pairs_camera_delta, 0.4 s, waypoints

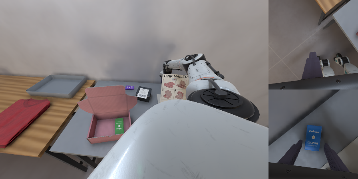R 313 -25 887, 18 66 73, 61 51 -61, 72. L -415 284 124, -6 73 68, 58 -53 62, 0. Base. Head -55 40. Camera 1364, 0 -77 -64

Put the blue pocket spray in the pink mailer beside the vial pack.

R: position x=+0 y=+11 z=+10 rotation rx=+0.1 ry=-0.3 rz=-0.1 grip=-1 | L: position x=+0 y=+0 z=+0 | base forward=+0 left=+0 turn_left=+0.0
